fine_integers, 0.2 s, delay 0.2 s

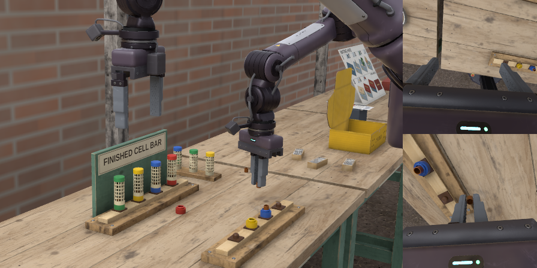R 454 -153 87, 0 0 -100, 89 -46 0, 12. L 539 280 322, 0 0 -100, 0 -100 0, 110. Base. Camera 0 1202 549, 40 -89 -24, -91 -42 2
45442,-15339,8707,26815,16330,-3,1170,53910,27991,32213,31411,0,-13,11000,0,0,0

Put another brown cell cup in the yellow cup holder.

42988,-6274,9746,26826,16356,14,1023,53900,28025,32186,31416,-2,-15,11000,-2,3,-2
